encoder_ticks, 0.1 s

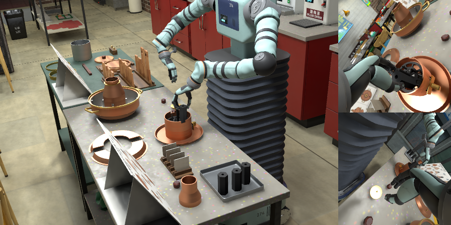R joints 21 57 -43 116 99 -68 -29, 315 -173 900, 0 1 -100, 1 100 1, 27, tips 13 20 104, 18 59 106, 4 59 105. L joints 38 58 -65 117 45 -60 64, 408 161 900, 1 1 -100, -87 49 0, 30, tips 12 -18 104, 18 -61 105, 3 -61 105. Torso joints 354. Base. Camera 1069 1702 1687, -32 -84 -44, -92 39 -7
2283,2700,1560,3370,3171,1273,1722,27,13,20,104,18,59,106,4,59,105,2482,2704,1314,3377,2561,1367,2778,30,12,-18,104,18,-61,105,3,-61,105,354,0,0,2048

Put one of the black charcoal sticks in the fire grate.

2283,2700,1560,3370,3171,1273,1722,27,13,19,104,18,59,106,4,59,105,2494,2710,1302,3382,2562,1369,2789,29,12,-19,104,18,-61,105,3,-61,105,354,0,0,2048
